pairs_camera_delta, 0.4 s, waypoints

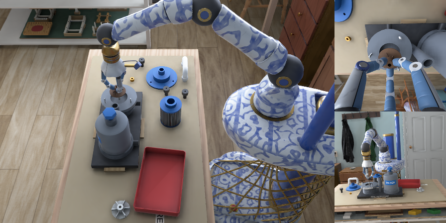R -197 -96 1232, -1 62 79, -51 67 -53, 13, tips 0 -16 147, 11 8 146, -13 7 146. Base. Camera 1874, 0 -62 -78

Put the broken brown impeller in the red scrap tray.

position x=+0 y=+0 z=+1 grip=+1 thumb thumb_x=+0 thumb_y=+25 thumb_z=-15 index index_x=-23 index_y=-19 index_z=-20 middle middle_x=+27 middle_y=-17 middle_z=-21 | base forward=+0 left=+0 turn_left=+0.0
